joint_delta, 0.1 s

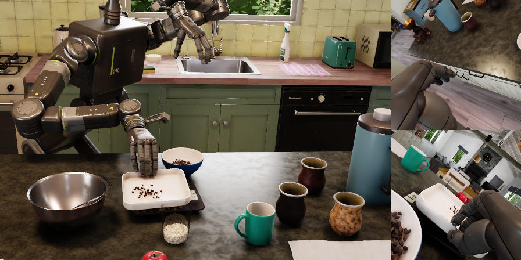R joints 45 60 -44 112 -3 -80 81, 576 -422 53, 43 -33 -84, 67 -50 54, 0, tips 15 42 123, 20 55 125, 1 52 125, -12 53 120, -27 49 109. L joints 126 13 -79 104 83 -101 89, 436 -34 291, 0 0 -100, -100 0 0, 96, tips 15 12 123, 21 -106 124, 4 -106 125, -13 -107 122, -28 -104 102. Torso joints 185. Camera 1307 -1359 650, -50 79 -37, 84 55 4

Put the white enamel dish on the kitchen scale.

R496501498501494506502501t498527487i499477488m504487491r500498499l499500500
